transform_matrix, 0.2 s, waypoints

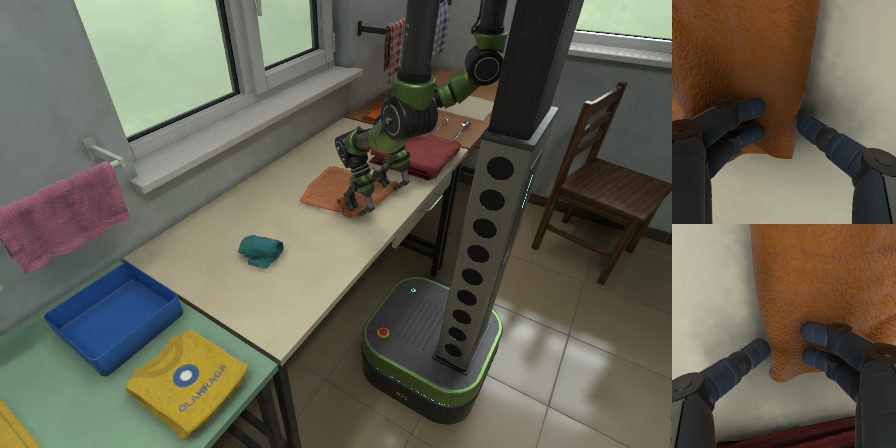R 275 -100 167, 14 0 -99, 99 -1 14, 25, tips 0 -20 143, 12 21 145, -12 22 145. L 298 92 166, 14 -3 -99, -97 22 -14, 25, tips 0 19 143, 12 -23 145, -12 -23 145. Base. Camera -282 1031 979, 46 -64 -62, -82 -57 -3
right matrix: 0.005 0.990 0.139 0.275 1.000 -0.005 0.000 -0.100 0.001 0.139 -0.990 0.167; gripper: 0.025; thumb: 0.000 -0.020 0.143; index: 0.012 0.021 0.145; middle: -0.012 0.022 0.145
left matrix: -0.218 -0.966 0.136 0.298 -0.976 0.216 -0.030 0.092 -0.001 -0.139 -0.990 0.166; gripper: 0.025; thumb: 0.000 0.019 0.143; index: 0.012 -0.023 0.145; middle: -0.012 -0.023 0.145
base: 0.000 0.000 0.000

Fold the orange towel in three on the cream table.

right matrix: 0.005 0.989 0.148 0.276 1.000 -0.006 0.002 -0.099 0.003 0.148 -0.989 0.167; gripper: 0.007; thumb: 0.000 -0.012 0.141; index: 0.012 0.013 0.143; middle: -0.012 0.014 0.144
left matrix: -0.218 -0.964 0.154 0.300 -0.976 0.216 -0.030 0.092 -0.005 -0.157 -0.988 0.167; gripper: 0.020; thumb: 0.000 0.025 0.146; index: 0.012 -0.024 0.147; middle: -0.012 -0.024 0.147
